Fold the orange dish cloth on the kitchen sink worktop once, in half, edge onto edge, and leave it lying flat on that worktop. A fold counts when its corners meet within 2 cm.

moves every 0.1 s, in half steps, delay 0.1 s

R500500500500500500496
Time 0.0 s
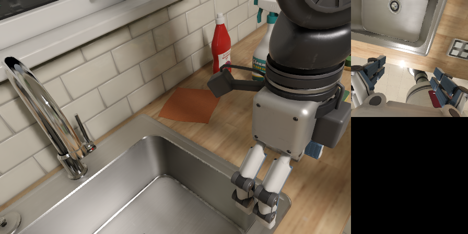C539 R526574303500600500571500571120e577446295

R497502516500498500500
R493508539500494500488
R487514571500492500500
R485520595500490500486
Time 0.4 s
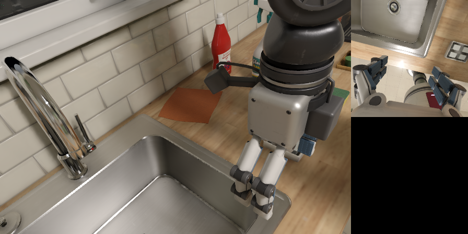C539 R525574306500600500570500572113e576447296

R483522609500490500500
R482524613500490500488
R481526615502490501500
R482526613503490500488
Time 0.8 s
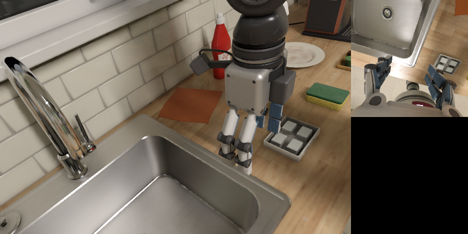C539 R521579328500600499564501577093e571452307

R483526612503490500500
R482528613502490501487
R482530613502490501500
R480530612502490501487
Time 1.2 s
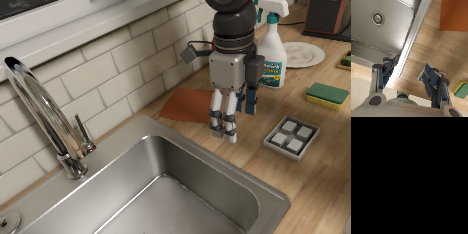C539 R518584351500600499558501581078e567460320

R482530611501490498500
R482532611503490500487
R482532611503490500500
R480532609502490501500
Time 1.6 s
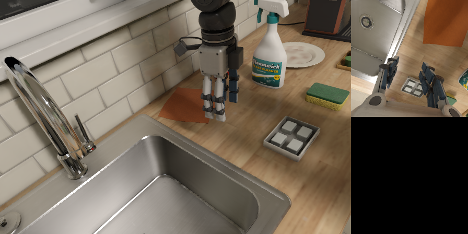C539 R514591373500600500552500585061e563471332

R480534609502490501500
R482536611502490501500
R484534602502490501500
R485530592502490501500
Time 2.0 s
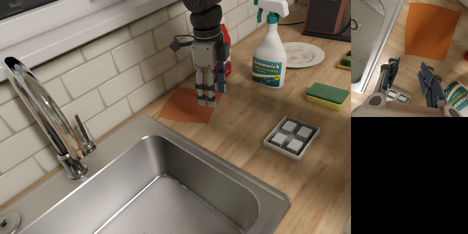C539 R511597394500600499546500589059e561488344

R487524573502492501500
R489520556502492501500
R492514540502492501500
R495508525
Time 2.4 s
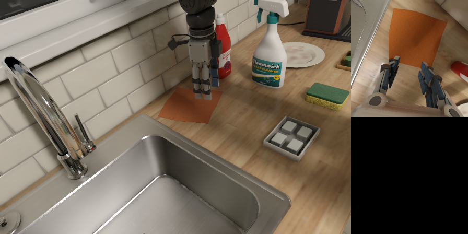C539 R509602408500600499541501591059e561506352

R497504513
hold
hold
hold
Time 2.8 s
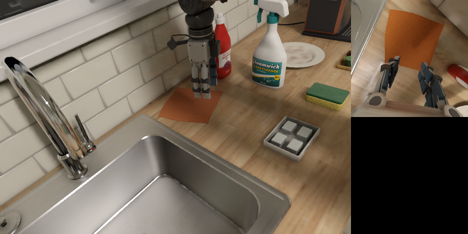C539 R508603411500600500539500592059e561512353

R497518500
R494538498
R494554498
R493552499
R497546500
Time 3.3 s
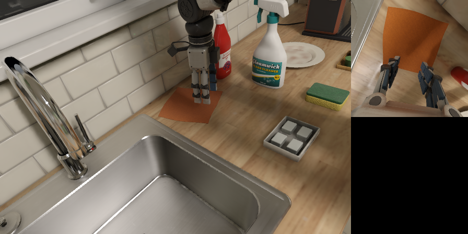C539 R507609410500600500539500592059e560517354

R497536500
R500526500
R500518500
hold
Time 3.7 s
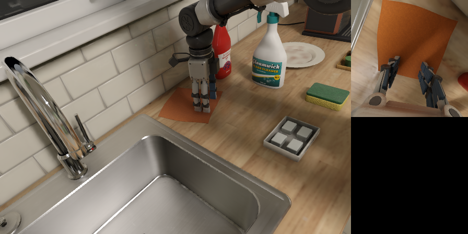C539 R507616411500600500540500592060e560525354

hold
hold
R510510495
R519506490
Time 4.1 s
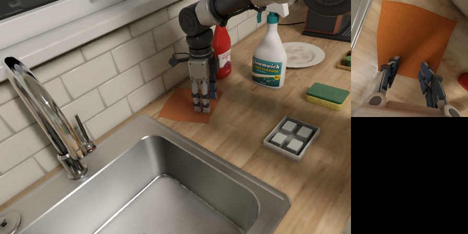C539 R507616411500600500539500592060e560525354

R533506483
R541506480
R549506476
R553506475
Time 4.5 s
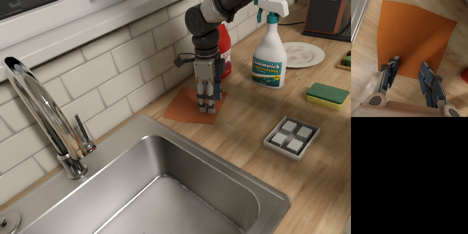C539 R512616408499600500540500592060e561514354

R552506473
R548506475
R539506478
R531504485
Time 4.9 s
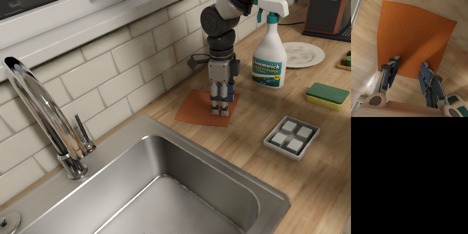C539 R520616404499600500540500592060e564502354

R519496490
R508486497
R495476503
R485468508
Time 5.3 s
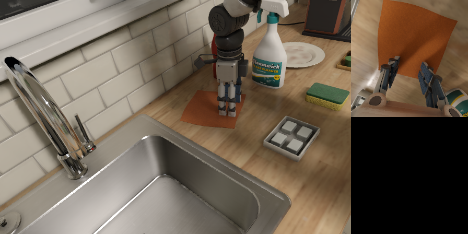C539 R525615401499600500540500592059e565497353

R474472512
R468480512
R470492511
R477498509
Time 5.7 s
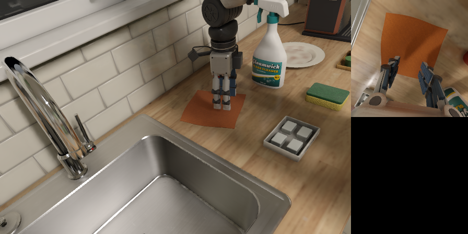C539 R521609403500600500540500592059e564498353

R488500505
hold
hold
R500502500
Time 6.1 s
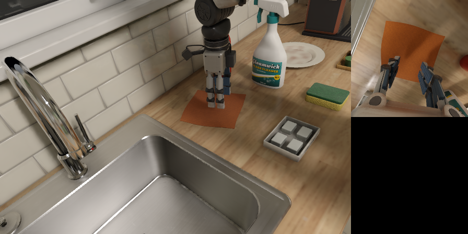C539 R517609405500600500540500592059e563501353

hold
R493508502
R480520504500498500500
R473530504
R476532503
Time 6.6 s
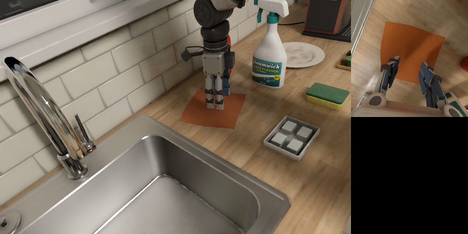C539 R516611405500600500539500592059e563503353

R487526502
R496518502
R497512500
hold
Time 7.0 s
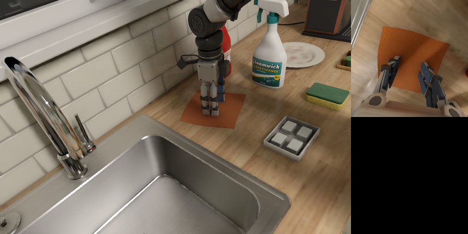C539 R513616406500600500539500592060e561510353

hold
hold
R500506500500500500490
R497506500500500500490
R500506500500500500490
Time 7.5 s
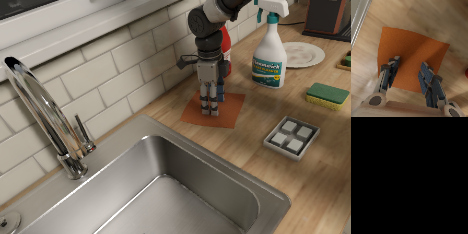C539 R513616406500600500539500592060e561511353

R501506498500500500490
R501506498500500500490
R500506500500500500490
R500506500500500500490
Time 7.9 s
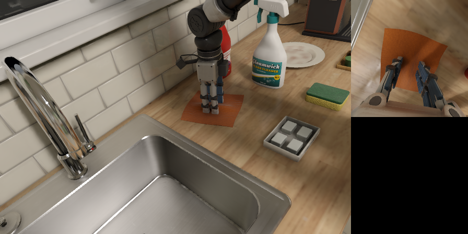C539 R512615406500600500539500592042e561511353

R503506500500500500490
R501508498500500500490
R500508500500500500490
R501508498500500500490
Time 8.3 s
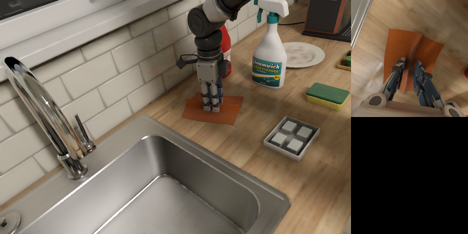C539 R512615406500600500539500592024e561511353

R503508500500500500490
R503508500498500499493
R503510500498500499494
hold
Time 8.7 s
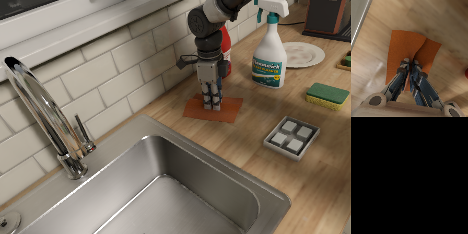C539 R512616406500600500539500592007e561511353

hold
hold
hold
R503488500
R503466503
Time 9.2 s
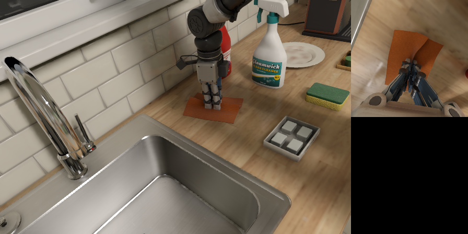C539 R512616406500600500539500592003e561511353

R503440508
R505428512
R510428522
R514436533500500500500
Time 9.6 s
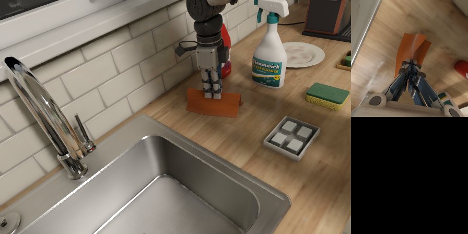C539 R513605407500600500539500592003e562505353

R519452542
R519468545
R516486540
R512496529
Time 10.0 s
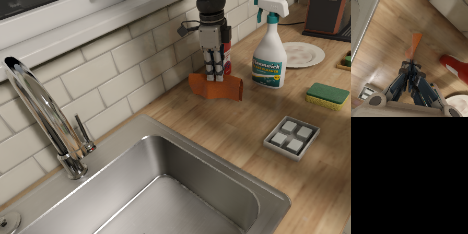C539 R516596414500600500539500592003e565503355

R507500514
hold
hold
hold
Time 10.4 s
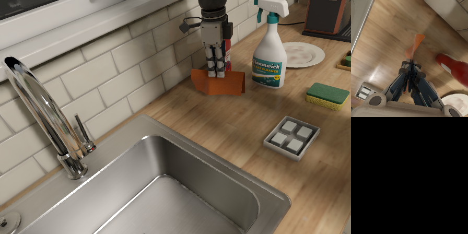C539 R518595418500600500539500592003e566506357

hold
hold
hold
hold
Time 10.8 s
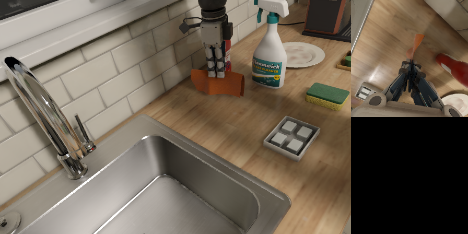C539 R518595418500600500539500592003e566506357

R493516486
R487530473501500498500
R481542455505500497500
R478540449512500495500
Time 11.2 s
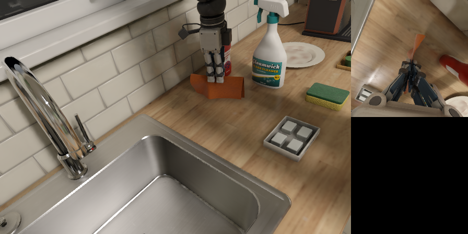C539 R517598416500600500539500592003e565506356

R477536444521500491500
R476534445528500489500
R477534446532500488500
R480532449533500486500
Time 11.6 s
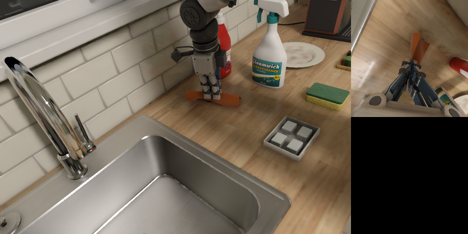C539 R512607404507599515538484591003e559500348

R482526453536500486500
R482524456537500484500
R483520462537500484500
R486518467534500485500
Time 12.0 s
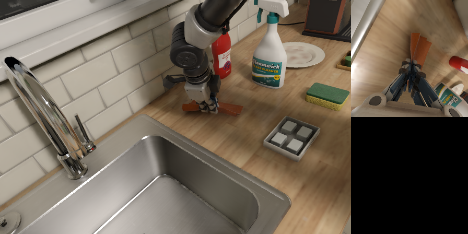C539 R508612395516591538535459584003e550499338

R488512474536500486500
R490510478533500486500
R492504485523500491500
hold
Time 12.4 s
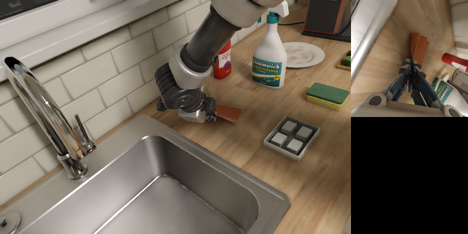C539 R506615390524578558530437572003e543505328

hold
hold
hold
R500498497500500500509
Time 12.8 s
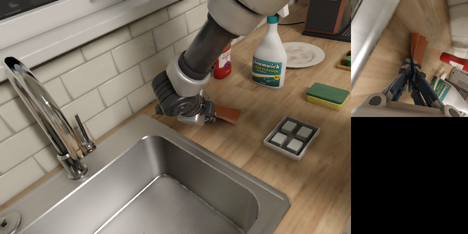C539 R506615389525577559530436571003e541507326

R498494496500500500519
R495488488
R492486482500500500524
R486482483495500503500
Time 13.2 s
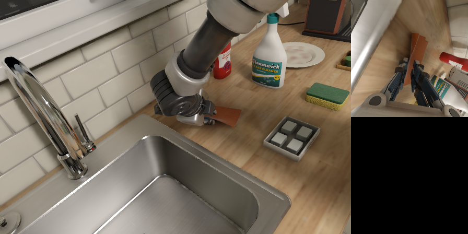C539 R505613388525577559530436571020e541506326

R478476492490500505515
R465474510489500509500
R455480528492500512500
R451494539497500510500
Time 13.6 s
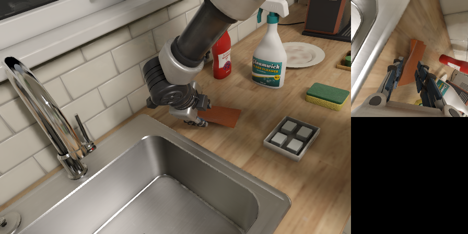C539 R500609387521581555532441574040e542503325

R453510539501500508500
R470520532
R485520524502500504488
R497516513
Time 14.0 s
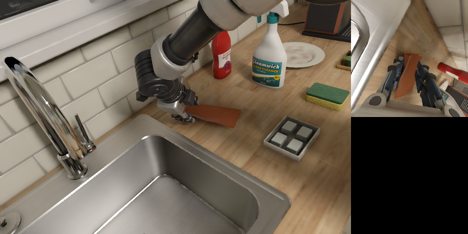C539 R492610395518582555535443574040e542511328

R499512504502500501476
R498510499
R498510496500498500467
R500514497
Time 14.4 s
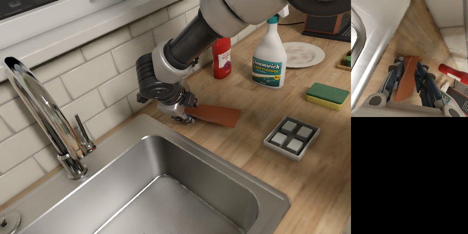C539 R492612395517582555536443574037e542514329

R500514500500500500469
R500510500
hold
R498494499500500500509
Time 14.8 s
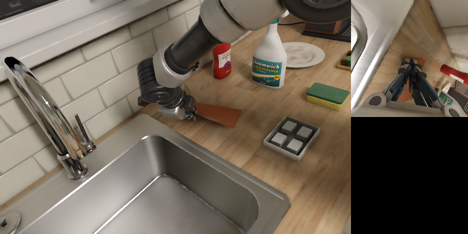C539 R492615395517582555536443574004e541516329

R498488496497500500500
R497484495485498505500
R498484493471498509500
R500492497461498512500
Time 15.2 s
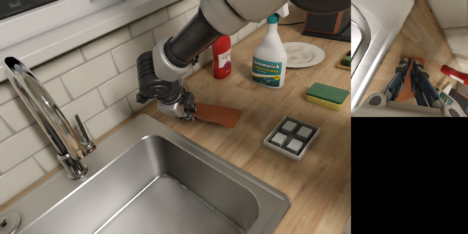C539 R491613394515585550536448577014e542513329

R500502500458498512500
R499512502458498512500
R499516502458498512500
R500518503458500512500
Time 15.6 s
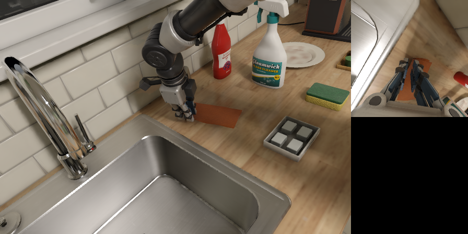C539 R491613394508596525538474589014e546512336

R500516503461500512500
R500512503471498509500
R500508500482498506500
R500504500492500503500
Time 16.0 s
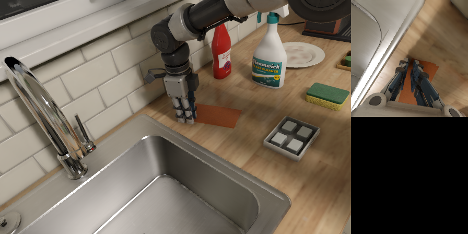C539 R491615394501600503538497592014e551523344

hold
hold
R501506498498500499500
hold
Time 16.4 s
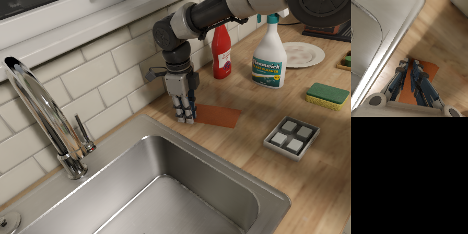C539 R491615394500600500539500592014e551525345

hold
hold
R503480497
R505452494500500500540
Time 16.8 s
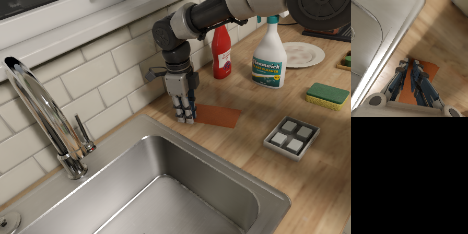C539 R491615394500600500538500592014e552526345

R513416488500500500540
R525400477500500500540
R534396466500500500540
R542404457500500500540
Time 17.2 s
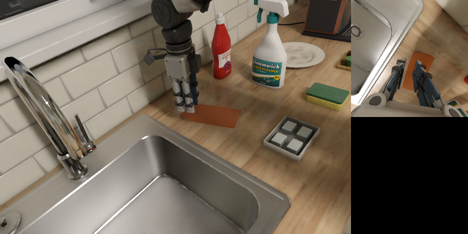C539 R494599391499600500538500592030e553507344

R546418452498500499540
R545436457500500497540
R537456466500500497540
R525472477498500499540
